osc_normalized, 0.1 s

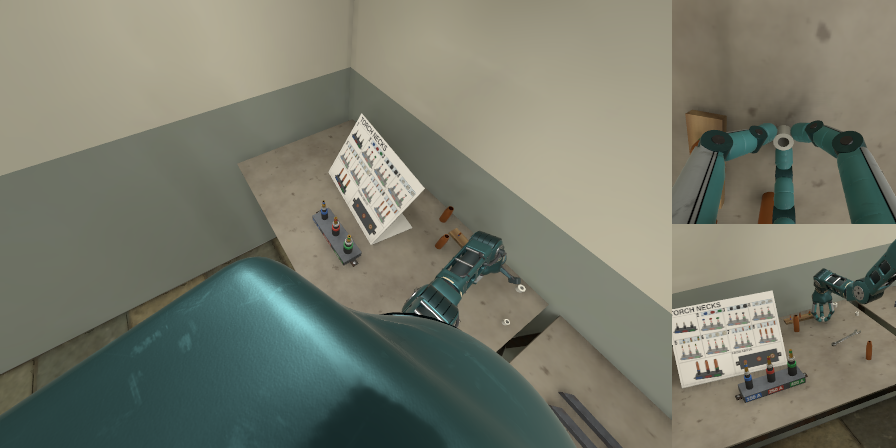R 615 -25 32, 1 0 -100, -86 51 -1, 16, tips 0 -17 152, 15 8 152, -12 7 153. Base. Camera 75 52 817, 34 40 -85, 76 -65 0

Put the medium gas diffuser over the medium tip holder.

[-0.061, 0.100, 0.063, 0.000, -0.003, 0.055, 0.99, 0.000, 0.000, 0.000, 0.000, 0.000, 0.000, 0.000, 0.000, 0.000, 0.000, 0.000, 0.000]
